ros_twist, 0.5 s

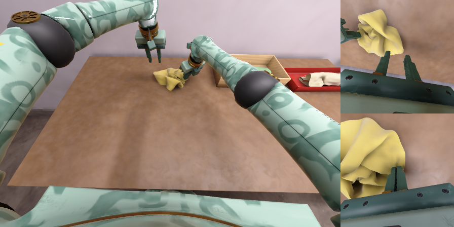R 711 -51 16, 26 21 -94, 56 -83 -3, 2. L 681 106 137, 16 -3 -99, 1 100 -3, 33. Base. Camera 169 4 479, 54 3 -84, 6 -100 0

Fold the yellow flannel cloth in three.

right_twist: {linear: {x: -0.005, y: 0.003, z: 0.056}, angular: {x: 0.00, y: 0.00, z: 0.00}}
right_gripper: {position: 0.003}
left_twist: {linear: {x: 0.000, y: 0.000, z: 0.000}, angular: {x: 0.00, y: 0.00, z: 0.00}}
left_gripper: {position: 0.033}
cmd_vel: {linear: {x: 0.000, y: 0.000}, angular: {z: 0.000}}
